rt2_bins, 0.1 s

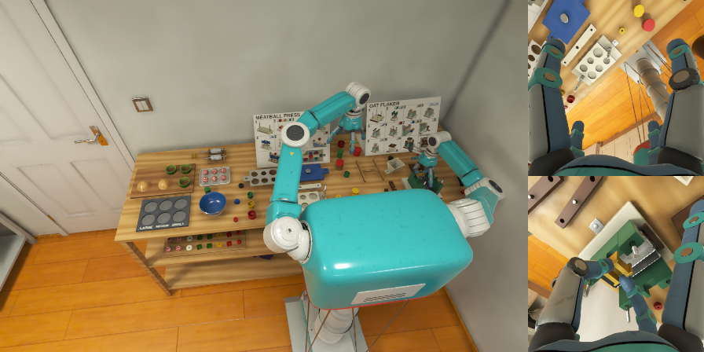R 478 -488 131, 0 1 -100, -1 -100 -1, 13, tips 0 -12 122, 90 0 114, 0 15 122, -96 0 109. L 468 -56 418, 0 0 -100, 0 -100 0, 126, tips 0 73 123, 73 0 123, 0 -73 123, -73 0 123. Base. Camera -356 347 1211, 65 -5 -76, -11 -99 -4

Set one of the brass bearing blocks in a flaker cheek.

0 128 128 128 128 128 128 255 128 128 128 128 128 128 128 128 128 128 128 128 128 128 128 128 128 128 0 128 128 128 128 128 128 128 128 128 128 128 128 128 128 128
